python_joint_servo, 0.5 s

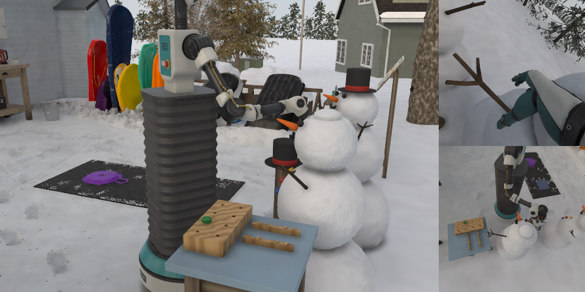R joints 9 32 85 13 -59 39, 491 -482 902, 9 7 -99, 81 -58 3, 96, tips 15 -10 124, 22 105 125, 6 99 127, -10 40 66, -21 39 60. Torso joints 460. Base. Camera -873 -1939 1451, 47 84 -28, 87 -49 0
arm.servo_j([0.149, 0.553, 1.481, 0.230, -1.031, 0.682])
arm.gripper.move(0.096)
arm.move_thumb(0.015, -0.010, 0.124)
arm.move_index(0.022, 0.105, 0.125)
arm.move_middle(0.006, 0.099, 0.127)
arm.move_ring(-0.010, 0.040, 0.066)
arm.move_little(-0.021, 0.039, 0.060)
torso.move(0.460)
base.move(0.000, 0.000, 0.000)

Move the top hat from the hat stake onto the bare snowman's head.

arm.servo_j([0.113, 0.559, 1.570, 0.257, -1.107, 0.791])
arm.gripper.move(0.078)
arm.move_thumb(0.015, 0.002, 0.124)
arm.move_index(0.024, 0.092, 0.125)
arm.move_middle(0.006, 0.093, 0.125)
